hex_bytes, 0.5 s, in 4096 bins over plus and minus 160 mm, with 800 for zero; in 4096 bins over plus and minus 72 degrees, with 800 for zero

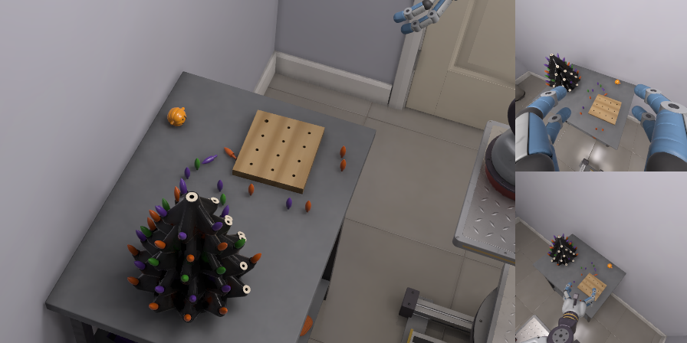R 311 1068 1234, -84 54 -9, -11 -1 99, 99, tips 18 -58 147, 18 57 147, -18 57 147, -18 -57 147. Camera 1545, 4 79 61, 100 -4 0

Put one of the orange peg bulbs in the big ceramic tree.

66081E99FA8B76348A7B880089F80180071F7FF80071F7FF8008E07FF
